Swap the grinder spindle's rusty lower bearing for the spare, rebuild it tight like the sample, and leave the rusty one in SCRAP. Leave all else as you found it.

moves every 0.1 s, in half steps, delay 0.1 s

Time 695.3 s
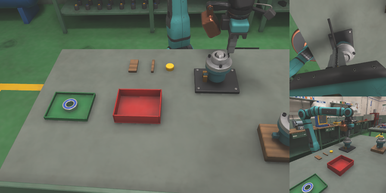C547 R561634424499600501501501400004

R497498505498358500500
R498498505500358500500
R496498505500358500500
R496498504500360500500
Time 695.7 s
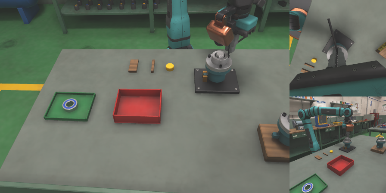C547 R561634425499600499574500433004

R495498503500360500500
R496498501500360500500
R496498500500358500500
R496498500500358500500
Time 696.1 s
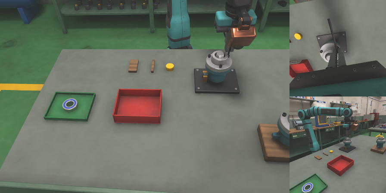C547 R560634425500600499598500519004

R496498499500358500500
R497498498500360500500
R498498499500360500500
R499498498500360500500
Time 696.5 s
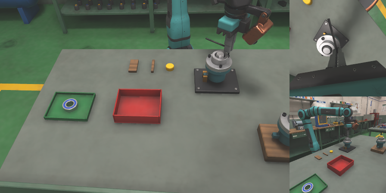C547 R559634424500600499560500580004

R499498498500358500500
R500498498500358500500
R500498498500358500500
R502498498502360500500
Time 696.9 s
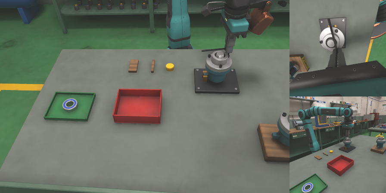C547 R559634424501600500482500598004

R503498499502360501500
R503498499502360501500
R503498500500358500500
R503496501500368500500
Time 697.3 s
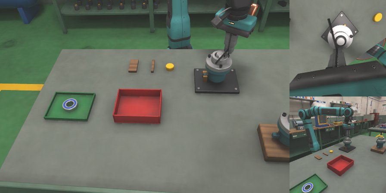C547 R560634423500600501416500554004

R503490501500412500500
R500482502500470500500
R498482502500542500500
R496488502500596500500
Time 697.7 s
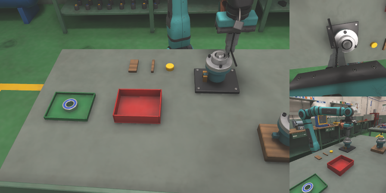C547 R560633423500600501400500500004

R496496504500628500500
R497498505500638500500
R496498506500640500500
R496498505500638500500
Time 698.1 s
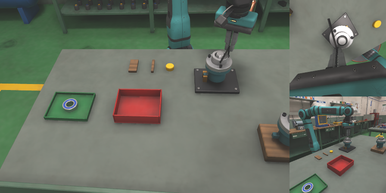C547 R560631423500600501426500567004

R497498506499636499500
R499498506498636499500
R500498506498636499500
R501500506500638500500
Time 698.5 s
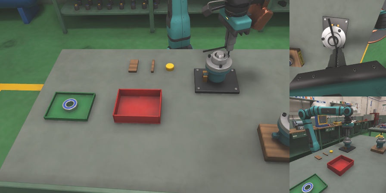C547 R559631424501600500487500599004

R500500506500638500500
R502498506500638500500
R503498505500636500500
R504498505500636500500
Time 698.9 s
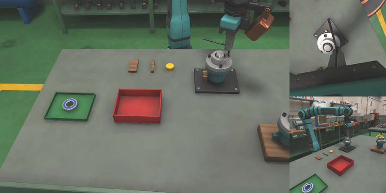C547 R559632424501600500562500578004

R503500503499636502500
R504498502499638502500
R504498501500638500500
R504498500500638500500
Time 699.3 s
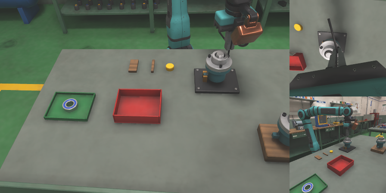C547 R560632425500600499600500510004

R504498502500636500500
R504498501500636500500
R503498501500636500500
R502500499500638500500
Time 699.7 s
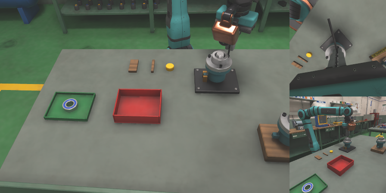C547 R561632425500600499576500435004

R501500498500638500500
R501500498500638500500
R501498498500638500500
R498498498502636500500
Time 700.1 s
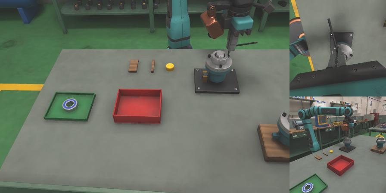C547 R561632424499600500496500400004

R498504498502600500500
R500508500500556500500
R501508502500520500500
hold
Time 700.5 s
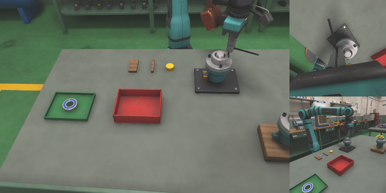C547 R561633423499600501446500416004

hold
hold
R499498503500456500500
R501498504500410500500
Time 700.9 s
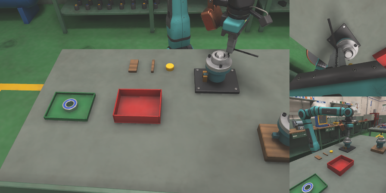C547 R561634423499600501444500417004

R500498504500374500500
R500498506498362501500
R499498506498360500500
R498498506498360500500
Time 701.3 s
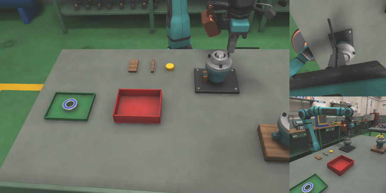C547 R561633424499600501501501400004

R497498505500360500500
R498498505500360500500
R496498505500358500500
R496498504500358500500
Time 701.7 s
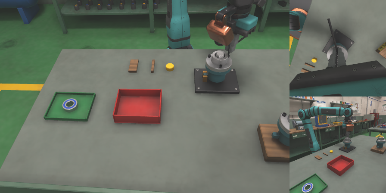C547 R561633425499600500574500433004

R495498503500358500500
R494498502500360500500
R496498500500360500500
R496498500500360500500
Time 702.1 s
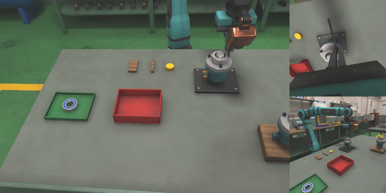C547 R560633425500600499600500509004

R496498499500358500500
R496498498500358500500
R498498499500358500500
R499498498500360500500
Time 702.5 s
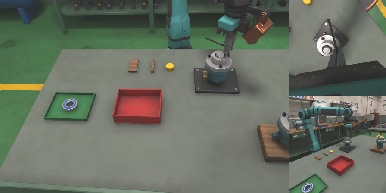C547 R559633424500600499552500585004

R499498498500360500500
R500498498500358500500
R500498498500358500500
R502498498502358500500
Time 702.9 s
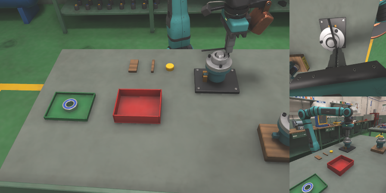C547 R559633424501600500483501598004

R503498499502360501500
R503498499502360501500
R503498500500360500500
R503496501500368500500
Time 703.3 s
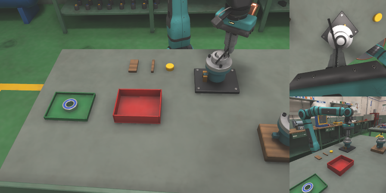C547 R560633423500600501416500554004

R503490501500412500500
R500482502500470500500
R498482502500542500500
R496488502500596500500
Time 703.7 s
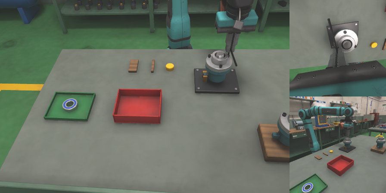C547 R560632423500600501400500500004

R496496502500628500500
R497498503500638500500
R496498506500640500500
R498498507500638500500
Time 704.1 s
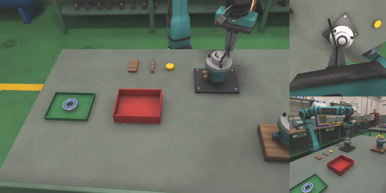C547 R560631423501600501426500567004

R497498506500636500500
R499498506500636500500
R500498506498636499500
R501500506498638500500
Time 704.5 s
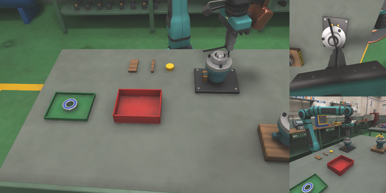C547 R559631424501600501487499599004

R500500506498638500500
R502500506500638500500
R503498505500636500500
R504498505500636500500
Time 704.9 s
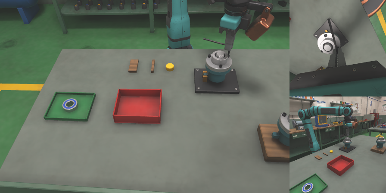C547 R559632424501600499563500578004

R503498503500636500500
R504498502500638500500
R503498503500638500500
R504498502500638500500
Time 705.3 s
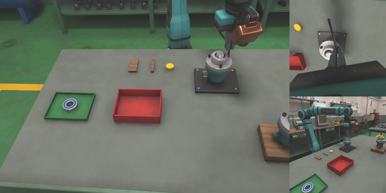C547 R560632425500600499600500510004

R504498502500636502500
R504498499501636502500
R503500498500636500500
R502500499500638500500
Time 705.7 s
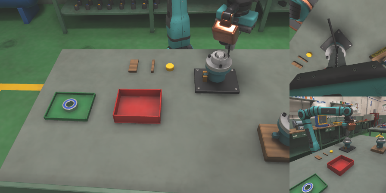C547 R561632425499600499576500435004

R501500498500638500500
R501498498500638500500
R501498498500638500500
R498498498500636500500
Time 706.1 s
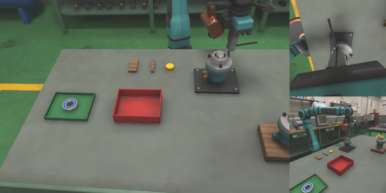C547 R561632424499600500506500400004

R498504500500600500500
R498508501502556499500
R501508502
R501504502500506500500
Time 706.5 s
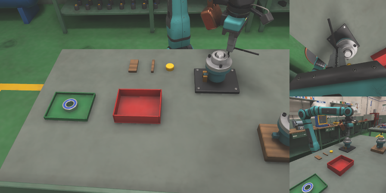C547 R561633424499600500446500416004

hold
hold
hold
R499498503500454500500
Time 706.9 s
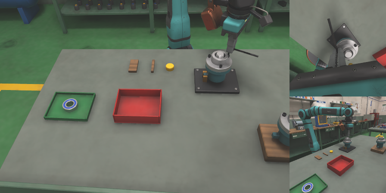C547 R561633423499600501444500417004

R501498504500408500500
R500498504500374500500
R500498506500364500500
R499498506500360500500
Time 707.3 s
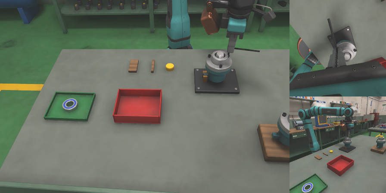C547 R561633424499600501481500402004

R498498506498360500500
R497498505498360500500
R498498505498360499500
R496498505500358500500
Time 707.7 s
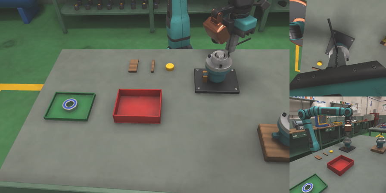C547 R561633424499600499559500419004

R496498504500358500500
R495498503500358500500
R494498502500360500500
R496498500500360500500
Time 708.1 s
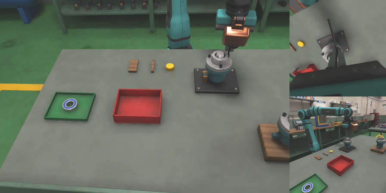C547 R560633425500600499599500489004

R496498500500358500500
R496498499500358500500
R497498498500358500500
R498498499500360500500
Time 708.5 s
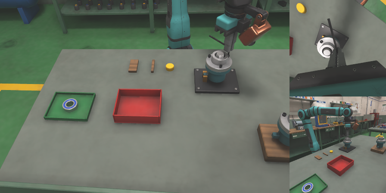C547 R560633425500600499575500566004

R499498498500360500500
R499498498500360500500
R500498498500358500500
R500498498500358500500
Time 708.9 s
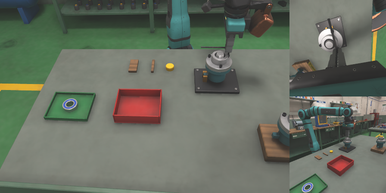C547 R559633424501600500503500600004

R502498498500358500500
R503498499502360501500
R503498499502360501500
R503498500500360500500
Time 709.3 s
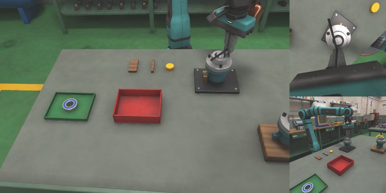C547 R560633423501600500429500570004

R503498501500366500500
R503498501500404500500
hold
R500498502500482500500
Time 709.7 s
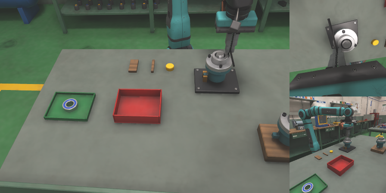C547 R560633423500600501400500502004

hold
hold
R500498502
hold
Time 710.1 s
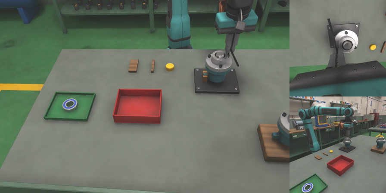C547 R560633423500600501400500494004

R500486502
R500466502
R492448505500514500500
R475440514502544500500
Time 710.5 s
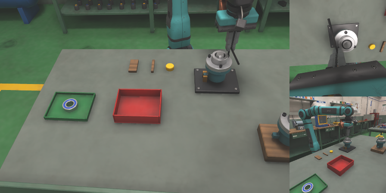C547 R560630423500600501400500494004

R455454524504578500500
R439478531506606498500
R428502535508624497500
R426516536507632496500
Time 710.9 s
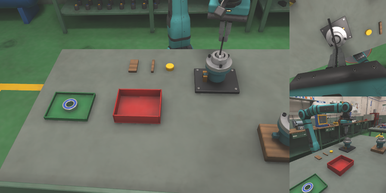C547 R553624427502600503408500539004

R426522535508634493500
R426524536505636493500
R424526534503636493500
R424526533502636492500
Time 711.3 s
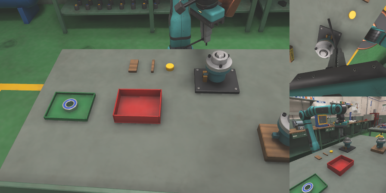C547 R538628433510599503472500596004

R424526532500636492500
R423526530499636492500
R423526531497636492500
R422526530494634494500
